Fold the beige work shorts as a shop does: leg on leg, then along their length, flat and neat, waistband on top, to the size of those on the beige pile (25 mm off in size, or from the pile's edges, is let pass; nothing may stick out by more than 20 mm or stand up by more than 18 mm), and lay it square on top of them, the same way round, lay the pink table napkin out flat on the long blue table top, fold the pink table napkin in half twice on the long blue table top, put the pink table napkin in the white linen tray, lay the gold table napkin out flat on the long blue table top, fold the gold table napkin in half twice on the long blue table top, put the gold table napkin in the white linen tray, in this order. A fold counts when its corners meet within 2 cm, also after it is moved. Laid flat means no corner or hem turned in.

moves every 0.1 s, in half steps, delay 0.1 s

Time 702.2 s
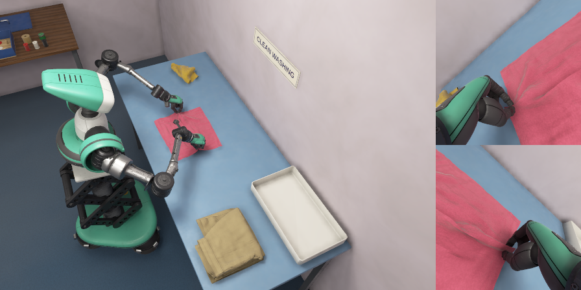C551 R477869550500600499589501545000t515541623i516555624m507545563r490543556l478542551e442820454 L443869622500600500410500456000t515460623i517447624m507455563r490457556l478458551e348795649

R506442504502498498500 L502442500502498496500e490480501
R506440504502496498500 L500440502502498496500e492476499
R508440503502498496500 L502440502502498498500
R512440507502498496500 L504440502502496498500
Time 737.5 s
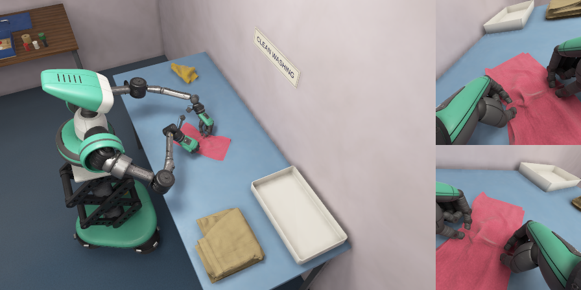C551 R472876554512594533589504455001t516534624i516557624m506543574r490540565l479539559e440832465 L485876579484594470411499546000t518464623i516440624m507456572r490459564l479460558e391816614

Lr500500501
R502506498t499498500i498507501
R502506498i498507502
R502506498i499508502
Rt500501500
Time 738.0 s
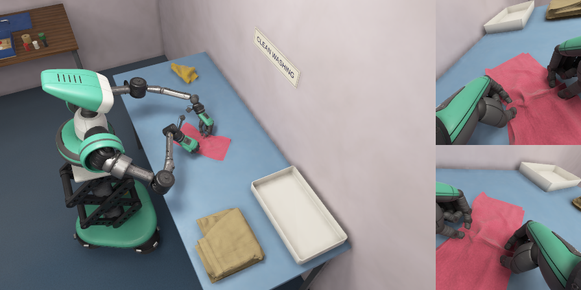C551 R472876554512594533589504455006t515531625i516560625m506543574r490541566l479539559e440831465 L485876579484594469411500546001t518464623i516440624m507457572r490459565l478460559e391816614

Ri499507501
hold
Rt500499500i498508501
R504506498i498509501
R506504496
Rt500498500i498509500
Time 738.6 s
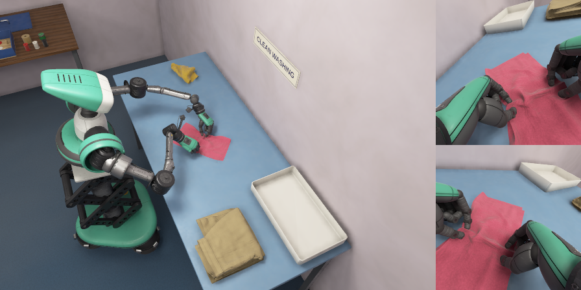C551 R472876554512594533589504455008t515531625i515563626m506543574r490541566l479539559e440831465 L485876579484594469411500546001t518464623i516440624m507457572r490459565l478460559e391816614

R506506498
R506506498t501497500i499508500
R506504496t501497500i499508500
R506504496t500497500
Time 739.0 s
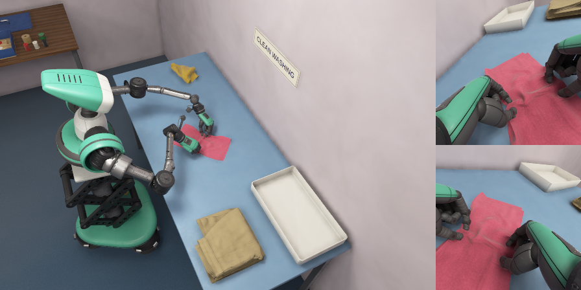C551 R473876554512594533589504455013t515528625i515569625m506543574r490541566l479539559e440831464 L485876579484594469411500546001t518464623i516440624m507457572r490459565l478460559e391816614

R506504498t500497500i499507500
R506504498
R506502498t500498500i499503501
Rt500504499i501500500
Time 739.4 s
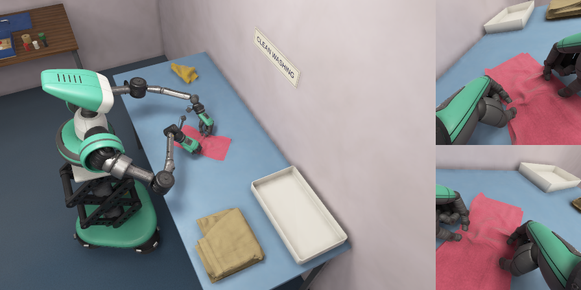C551 R473876553512594533589504455018t515526624i514573625m506543574r490541566l479539559e440831464 L485876579484594469411500546001t518464623i516440624m507457572r490459565l478460559e391816614

R504504500t500508498i501494499m500500498r500500498l500500499
Rt501513497i502489498m501500497r500500497l500500497
R502502500t501511497i501489498m501500497
Rt500491502i499501501m500500502r500499502l500500501
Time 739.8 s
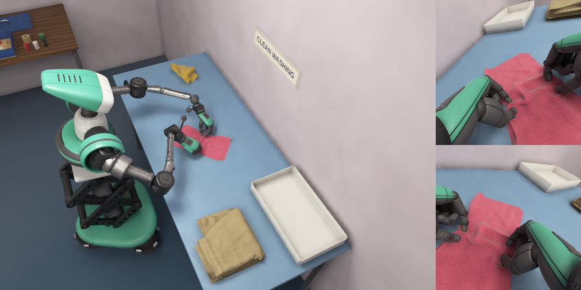C551 R474876553512594532589504455005t516535622i516566624m506543572r491541564l479540557e440831464 L485876579484594469411500546001t518464623i516440624m507457572r490459565l478460559e391816614

Rm500500502r499500502l500500502
hold
Rm500501501l500500501
hold
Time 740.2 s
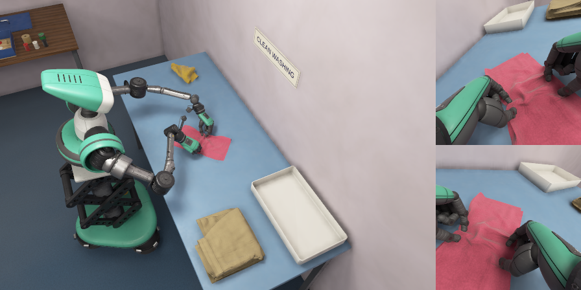C551 R474876553512594533589504455015t515525624i515568625m507543573r490540566l478540559e440831464 L485876579484594469411500546001t518464623i516440624m507457572r490459565l478460559e391816614

Ri500502501
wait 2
Ri499502500
R502502502t500501500 L498514500
R502494502 L498506500
R502484500 L498498500
R502470500i500499500 L500480500t498504501i500497501m500500501
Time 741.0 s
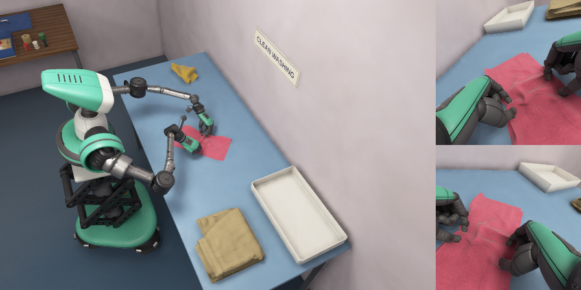C551 R474875553512594533589505455017t515525625i515570626m506544574r490541566l478539559e440831464 L485876579484594470411500546001t517464624i516439624m507457573r490459565l478460559e391816615

R500460500 L500462500t499505501i500498501r500500501l501501501
R504456500496500498500 L496454498502500496500t500508500i500495500m499500501
R510460497492500497500 L488458497504498494500t500507500
R530474496490498497500 L474474496505496492500m500500501
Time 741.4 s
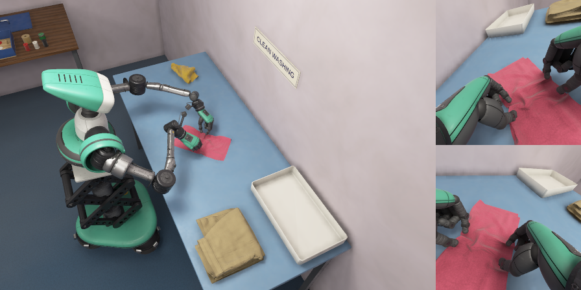C551 R475867553512594531589503455017t515525625i515569626m506544574r490541566l478539559e441829464 L485869579485594471411501546010t515471624i516434625m506456574r490460566l479461560e390813618

R548490493488498497500 L461488492505494490500
R557498488488498497500 L451498489503496490500t500501500e456480557
R557500486490500495500e508482503 L451498489503496490500
R559500486490500495500 L451500489503496492500
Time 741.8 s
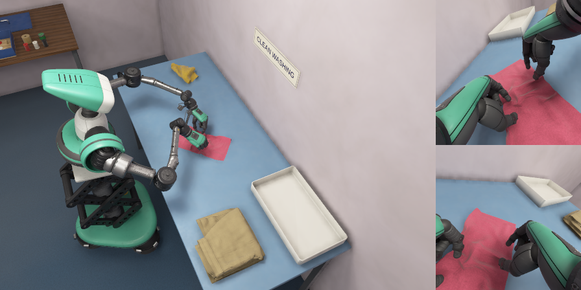C551 R483865551514596524590498456017t515525625i515569626m506544574r490541566l478539559e443826466 L478866578493596473410505543015t515474624i516432625m506457574r490459566l479461560e382809629

R559498486492500497500 L451498487504496494500
R557500486492498497500 L451500487504498494500
R559500486492498495500 L451500489503498492500
R559500488490500495500 L451498489503496492500
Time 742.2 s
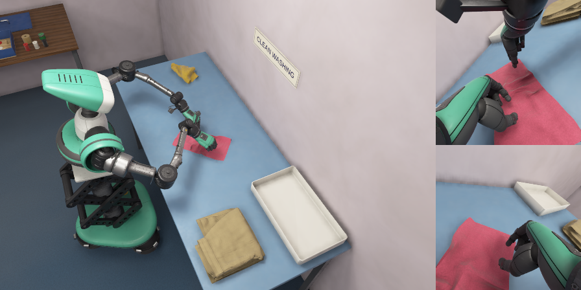C551 R497865547517597517590492457017t515525625i515569626m506544574r490541566l478539559e444823467 L467866575500597476409510540015t515474624i516432625m507457574r490459566l479461560e374804636

R557500488490500495500 L451500489503496492500
R548504491488500495500 L457504489505496490500e473484518
R538514492486500495500 L465514490505496490500e479494513
R522526495 L480526493503496492500e488510507
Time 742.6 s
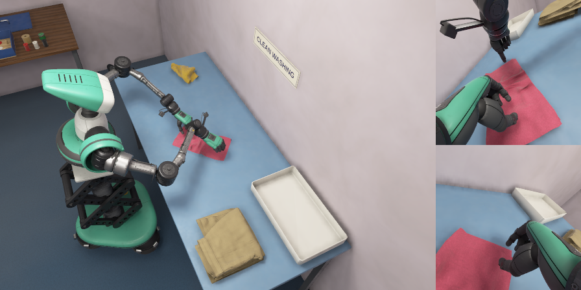C551 R508866545519598508590486458017t515525625i515569626m506544574r490541566l478539559e445822471 L457867573508598480409515538015t515474624i516432625m507457574r490459566l479461560e367801641

R508536497 L492538499
R500536498500500498500 L498536500
R500528500 L500526500
R500514500 L500514500
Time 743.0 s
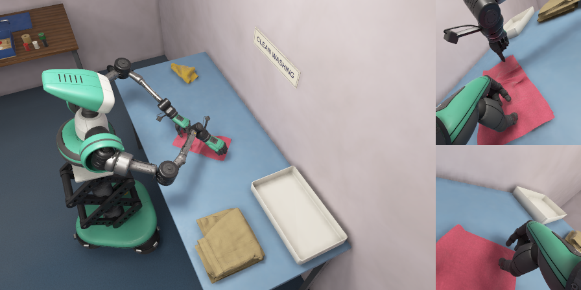C551 R511872544521598506590483459017t515525625i515569626m506544574r490541566l478539559e445824473 L456874573510598481409517537015t515474624i516432625m507456574r490459566l479461560e366804642

hold
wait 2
R500502500 L500502500t500501500
L500504500
R500502500
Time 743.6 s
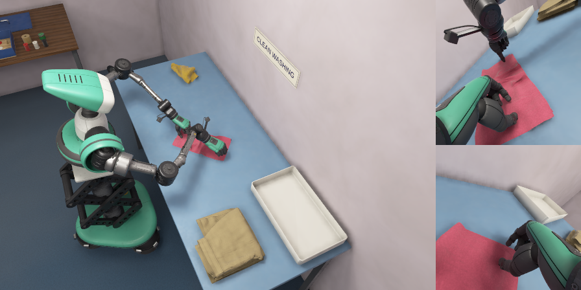C551 R511874544521598506590483459017t515525625i515569626m506544574r490541566l478539559e444824473 L456875573510598481409517537015t515474624i516432625m507457574r490459566l479461560e366805642

R500502502
R500504502
R500504500
R502504500
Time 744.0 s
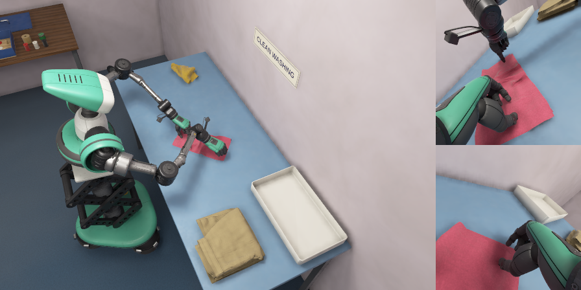C551 R511874544521598506590483459017t515525625i515569626m506544574r490541566l478539559e444825473 L456875573510598481409517537015t515474624i516432625m507456574r490459566l479461560e366805642

R502504500 Lt499502501
hold
hold
hold
